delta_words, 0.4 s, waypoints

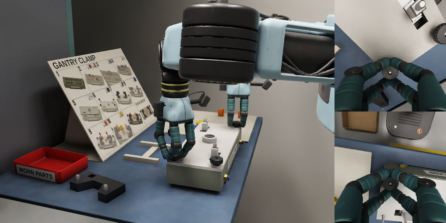R 203 294 965, 0 100 0, -17 0 -99, 0, tips 19 -8 130, 19 8 130, -19 7 130, -19 -5 129. L 16 295 723, 0 100 0, 51 0 -86, 0, tips 19 6 129, 19 -7 129, -19 -6 129, -19 5 128. Base. Camera 370, 0 26 96, 100 0 0

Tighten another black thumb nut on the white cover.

R right 1 up 1 ccw 50 open 14t499494501i500508501m500509502r500489503 L right 1 up 1 ccw 50 open 15t499509503i500491502m500490502r500510503 B500500500
